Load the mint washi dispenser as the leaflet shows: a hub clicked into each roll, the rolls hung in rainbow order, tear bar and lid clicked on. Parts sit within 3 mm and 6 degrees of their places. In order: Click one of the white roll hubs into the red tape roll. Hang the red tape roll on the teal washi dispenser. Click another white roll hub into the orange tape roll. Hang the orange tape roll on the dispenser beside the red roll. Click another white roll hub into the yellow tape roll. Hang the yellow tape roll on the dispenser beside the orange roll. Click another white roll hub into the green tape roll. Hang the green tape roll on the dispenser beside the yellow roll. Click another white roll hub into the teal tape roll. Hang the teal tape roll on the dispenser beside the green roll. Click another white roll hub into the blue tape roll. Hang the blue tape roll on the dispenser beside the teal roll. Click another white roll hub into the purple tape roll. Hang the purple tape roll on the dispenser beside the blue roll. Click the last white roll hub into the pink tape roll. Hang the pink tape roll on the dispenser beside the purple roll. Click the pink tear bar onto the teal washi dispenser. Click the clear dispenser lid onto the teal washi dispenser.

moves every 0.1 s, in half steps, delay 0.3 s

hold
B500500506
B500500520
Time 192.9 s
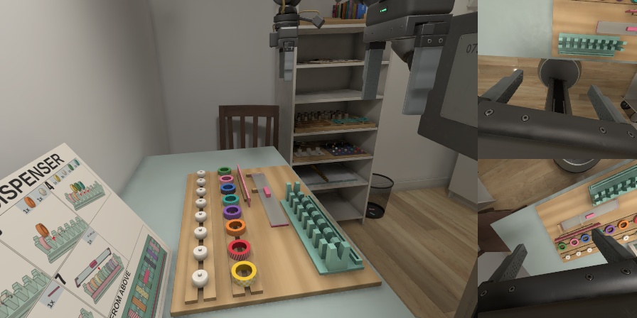C522 R532516441500600500496500400110e582440479 L550518338500600500504500600110e574427280

L501500497 B500500534
R499498494 B500500537
R499498494 B500500527
hold
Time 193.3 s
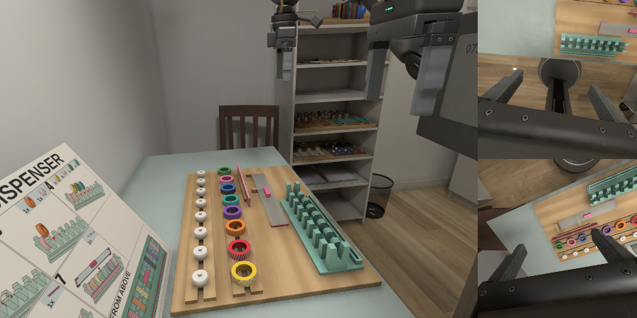C522 R529516438500600500500500400110e580440477 L551518335500600500500500600110e576427278

R502502508 L501498506
hold
hold
R500498496
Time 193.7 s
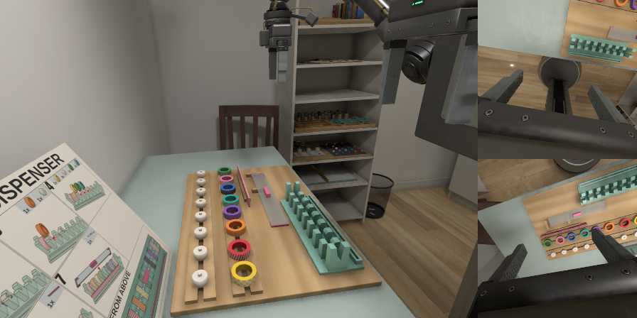C522 R524516428500600500506500400110e570440472 L553518328500600500493500600110e583427273

hold
hold
hold
hold
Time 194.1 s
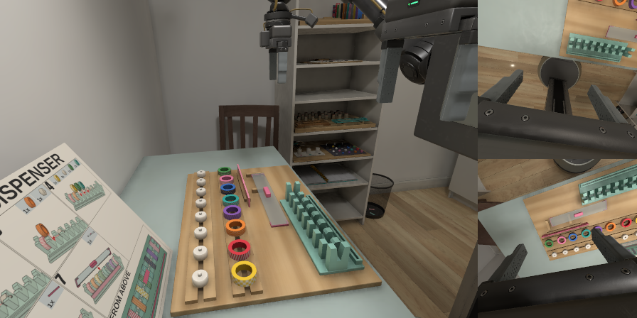C522 R525516430500600500506500400110e571440472 L553518329500600500494500600110e583427273

hold
hold
hold
R499502498500496500500
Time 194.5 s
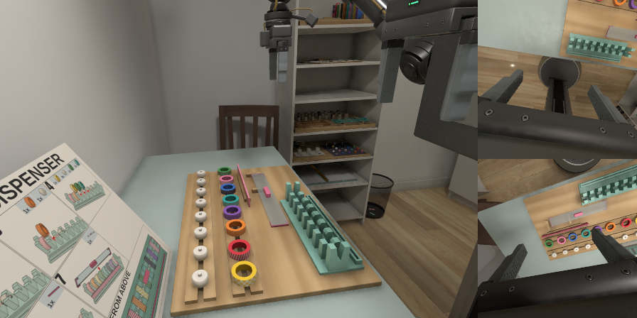C522 R525516430500600500506500400110e571440472 L553518329500600500494500600110e583427273

R497504495498490501500
R496506491498484501500
R494508487498478501500
R492510484498472501500
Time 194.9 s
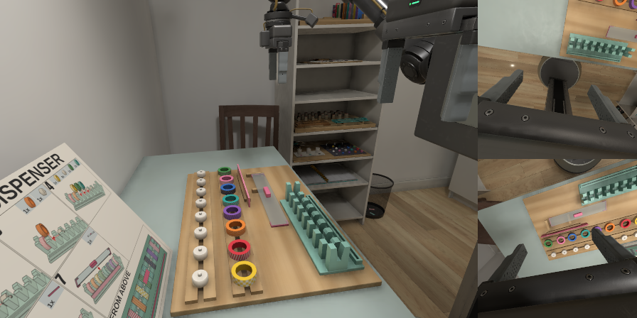C522 R524516429500600500508500400110e571440472 L553518329500600500494500600110e583427273

R490510480496466502500e484514499
R489512479495462503500e481518503
R488516477495456503500e480516501
R487518473495452503500e480516496
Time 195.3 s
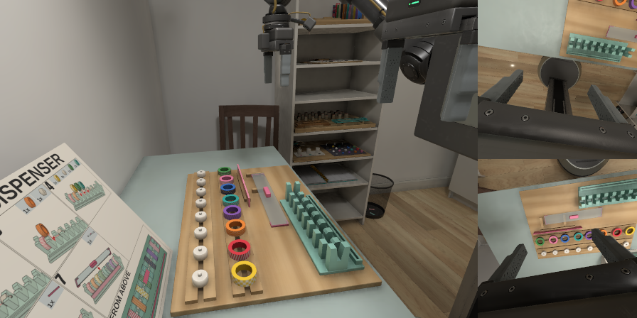C522 R523518426500600498526499404110e569441471 L553518329500600500494500600110e583427273

R487520469494446505500e479518497
R485520465492442506500e477522498
R486520462492438506500e476522496
R484524459491434509500e473526496
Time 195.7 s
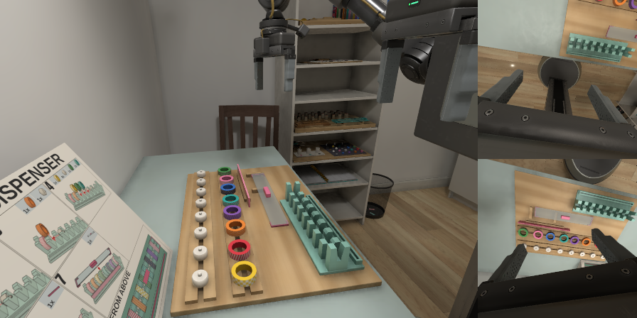C522 R520522421499600494557496418110e565444471 L553518329500600500494500600110e583427273

R485524456490430512500e474528497
R487524455488428513500e472532498
R487524453489426514500e472532498
R488524450488424517500e471534496
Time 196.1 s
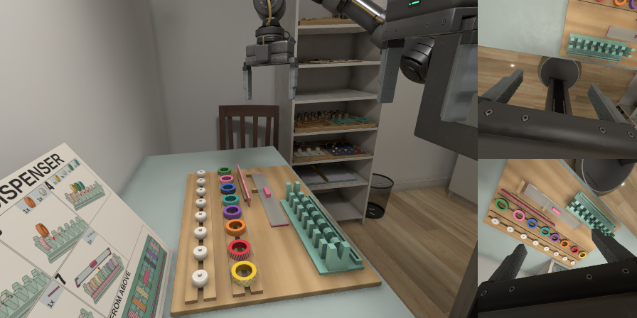C522 R517527412498599487589496454110e559449470 L553518329500600500494500600110e583427273

R489524447487422520500e473536496
R489522447486422521500e474538497
R489520447487422522500e474540497
R489520447486422525500e474540497
